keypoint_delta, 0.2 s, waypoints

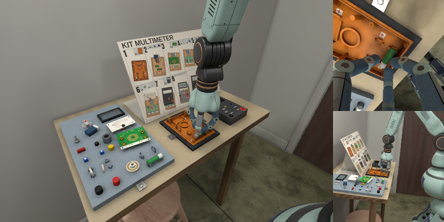R 109 374 456, -1 100 1, 60 1 -80, 17, tips 0 -25 147, 11 6 146, -11 6 147. Camera 399, -1 55 83, 100 1 0

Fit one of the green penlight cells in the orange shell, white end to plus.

R500500501503500495498499503t500500500i500499500m500499500
